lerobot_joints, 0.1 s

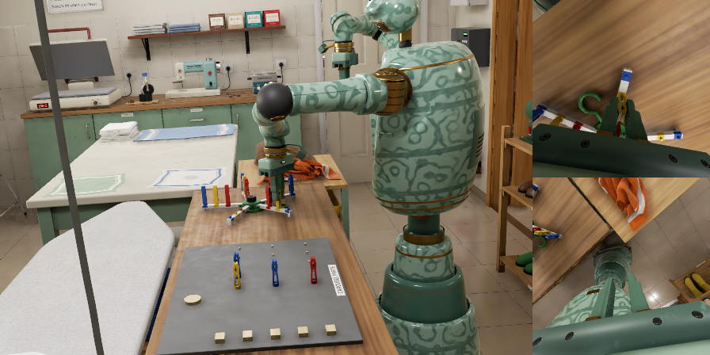R joints 131 45 -91 130 -92 113 -132, 299 -159 329, 0 0 -100, 0 -100 0, 21. L joints 104 53 -120 122 104 -81 78, 381 244 62, 0 2 -100, 26 97 2, 12. Torso joints 369. Base. Camera -371 1798 598, 44 -86 -27, -90 -44 -7
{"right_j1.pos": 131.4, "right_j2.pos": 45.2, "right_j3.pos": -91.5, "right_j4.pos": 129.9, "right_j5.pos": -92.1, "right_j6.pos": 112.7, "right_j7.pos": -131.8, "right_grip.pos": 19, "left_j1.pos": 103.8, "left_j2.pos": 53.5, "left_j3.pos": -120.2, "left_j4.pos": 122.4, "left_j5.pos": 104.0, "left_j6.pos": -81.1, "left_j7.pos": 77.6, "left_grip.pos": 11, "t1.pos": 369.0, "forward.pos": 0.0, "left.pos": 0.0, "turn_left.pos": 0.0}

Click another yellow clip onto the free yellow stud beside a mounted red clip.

{"right_j1.pos": 131.4, "right_j2.pos": 45.3, "right_j3.pos": -91.5, "right_j4.pos": 130.0, "right_j5.pos": -92.1, "right_j6.pos": 112.7, "right_j7.pos": -131.8, "right_grip.pos": 19, "left_j1.pos": 103.4, "left_j2.pos": 53.5, "left_j3.pos": -120.2, "left_j4.pos": 122.4, "left_j5.pos": 103.2, "left_j6.pos": -80.7, "left_j7.pos": 77.7, "left_grip.pos": 0, "t1.pos": 369.2, "forward.pos": 0.0, "left.pos": 0.0, "turn_left.pos": 0.0}
